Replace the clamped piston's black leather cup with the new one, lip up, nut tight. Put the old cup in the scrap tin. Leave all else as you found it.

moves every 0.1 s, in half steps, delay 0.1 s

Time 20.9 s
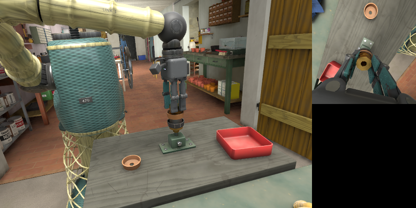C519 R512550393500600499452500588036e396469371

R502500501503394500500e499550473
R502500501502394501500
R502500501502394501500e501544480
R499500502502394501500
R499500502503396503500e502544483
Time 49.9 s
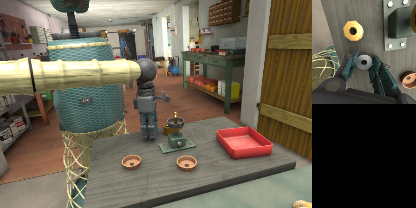C519 R488581411500600500481500402039e384511352

R499504502500502500519
hold
R500502500
hold
R500496500
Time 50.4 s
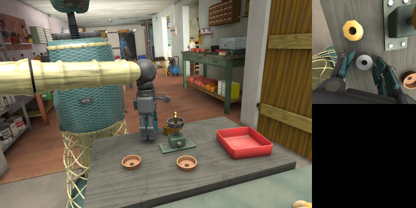C519 R488581411500600500480500402058e384511352

R500486500
R500470500500500500516
R505444497e499474504
R515420492e502464507
R530414481e511460512
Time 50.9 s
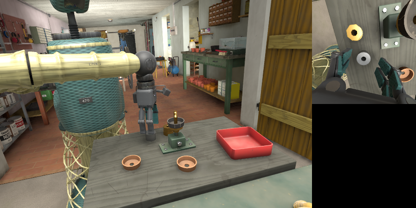C519 R489572410500600500480500402074e383507352

R546420468e520464514
R562438456e535476517
R572460446e541488517
R573486446e547502516
R566506451e544510514
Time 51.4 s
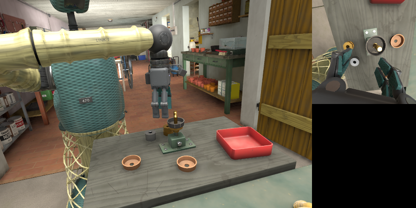C519 R504556399500600500480500402074e390500356

R544524467e530516508
R521534484e514518502
R505532494e504514498
R501524498e500512497
R500512500
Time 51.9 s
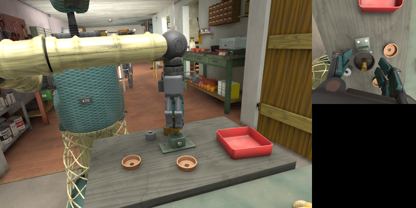C519 R512562393500600500480500402074e397503358

R500506500
hold
R500500500500500500469
hold
hold
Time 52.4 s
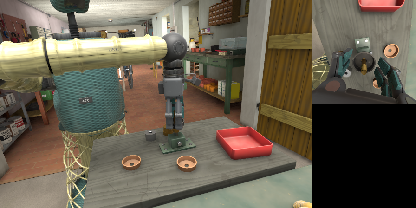C519 R512563393500600500480500402065e397504358

hold
hold
hold
R500494500
R500482500
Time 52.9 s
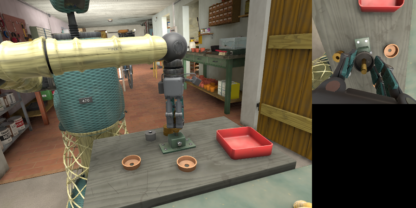C519 R512563393500600500480500402050e397504358

R502466501
R500454500e503480505
R500450500e499480504
R500452500e500478506
R499464502
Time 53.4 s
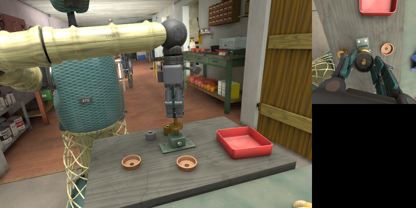C519 R512553393500600500480500402050e397500359

R500476503
R502488501500500500490
hold
hold
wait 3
R500500500500516500500
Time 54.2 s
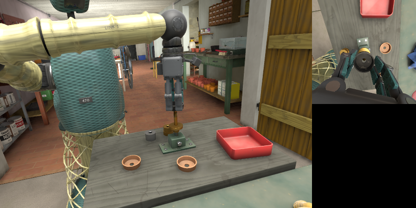C519 R512548393500600500480500402050e397496360

R500500500500532500500e499494502
R500498500500538500500
R500498500500538500500
R500498500500538500500e496490502
R499500502500538500500
